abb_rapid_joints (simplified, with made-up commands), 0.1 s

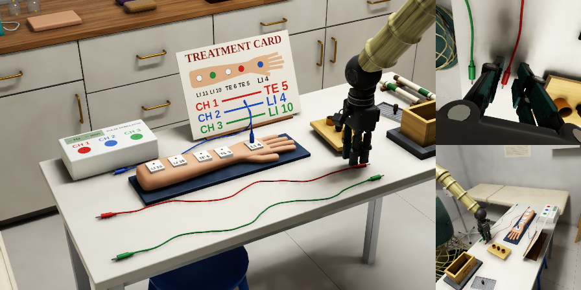R joints 155 -9 -3 119 16 -36 112, 632 -194 45, 0 0 -100, 83 -56 0, 24. Torso joints 446. Camera 24 1071 885, 56 -66 -51, -78 -63 -3
MoveAbsJ [154.6,-9.2,-2.8,119.4,16.3,-36.3,112.4], v10, fine, tool0;
g_MoveTo 24.1;
Set_torso [446.2];

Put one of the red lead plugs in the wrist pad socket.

MoveAbsJ [153.0,-9.0,-2.7,119.9,16.7,-34.2,112.0], v150, fine, tool0;
